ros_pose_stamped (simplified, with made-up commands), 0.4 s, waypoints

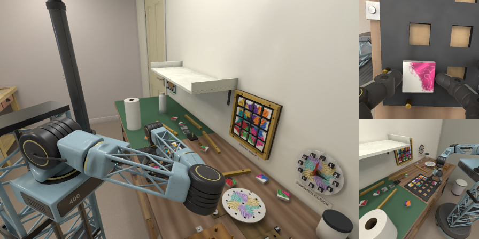R 159 441 1005, -10 11 -99, 68 74 2, 54, tips 0 -40 176, 30 98 175, 0 38 178, -30 107 171. Base. Camera 643 -313 1734, -36 83 -42, 91 40 1
pose: {position: {x: 0.1586, y: 0.4409, z: 1.0054}, orientation: {x: -0.362, y: -0.929, z: -0.035, w: 0.065}}
gripper: {position: 0.0541}
thumb: {thumb_x: 0.0000, thumb_y: -0.0398, thumb_z: 0.1759}
index: {index_x: 0.0303, index_y: 0.0975, index_z: 0.1753}
middle: {middle_x: 0.0000, middle_y: 0.0376, middle_z: 0.1783}
ring: {ring_x: -0.0303, ring_y: 0.1067, ring_z: 0.1712}
base: {forward: 0.0000, left: 0.0000, turn_left: 0.000}

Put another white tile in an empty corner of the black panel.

pose: {position: {x: 0.1589, y: 0.4400, z: 1.0173}, orientation: {x: -0.362, y: -0.929, z: -0.035, w: 0.065}}
gripper: {position: 0.0582}
thumb: {thumb_x: 0.0000, thumb_y: -0.0439, thumb_z: 0.1759}
index: {index_x: 0.0303, index_y: 0.0977, index_z: 0.1748}
middle: {middle_x: 0.0000, middle_y: 0.0381, middle_z: 0.1782}
ring: {ring_x: -0.0303, ring_y: 0.1072, ring_z: 0.1713}
base: {forward: 0.0000, left: 0.0000, turn_left: -0.001}
